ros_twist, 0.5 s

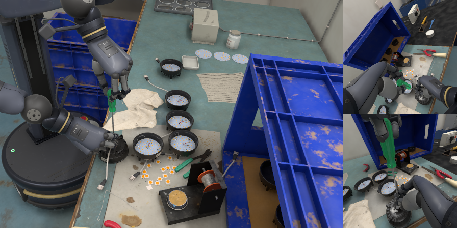R 605 -36 83, -7 71 -70, 99 11 0, 0, tips 16 39 124, 23 50 125, 6 50 125, -10 43 56, -22 42 51. L 614 -43 252, -4 2 -100, -98 -20 4, 11, tips 16 -34 124, 24 -59 125, 6 -61 125, -10 -43 56, -22 -42 50. Camera 1139 -360 743, -52 53 -67, 65 75 9

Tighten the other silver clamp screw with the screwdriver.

right_twist: {linear: {x: 0.000, y: -0.001, z: 0.001}, angular: {x: 0.00, y: 0.00, z: 0.00}}
right_gripper: {position: 0.000}
right_thumb: {thumb_x: 0.000, thumb_y: 0.000, thumb_z: 0.000}
right_index: {index_x: 0.000, index_y: 0.000, index_z: 0.000}
right_middle: {middle_x: 0.000, middle_y: 0.000, middle_z: 0.000}
right_ring: {ring_x: 0.000, ring_y: 0.000, ring_z: 0.000}
right_little: {little_x: 0.000, little_y: 0.000, little_z: 0.000}
left_twist: {linear: {x: 0.000, y: -0.001, z: 0.002}, angular: {x: 0.04, y: -0.02, z: 0.95}}
left_gripper: {position: 0.000}
left_thumb: {thumb_x: -0.001, thumb_y: 0.000, thumb_z: 0.002}
left_index: {index_x: 0.000, index_y: 0.000, index_z: 0.000}
left_middle: {middle_x: 0.000, middle_y: 0.000, middle_z: 0.000}
left_ring: {ring_x: 0.000, ring_y: 0.000, ring_z: 0.000}
left_little: {little_x: 0.000, little_y: 0.000, little_z: 0.000}
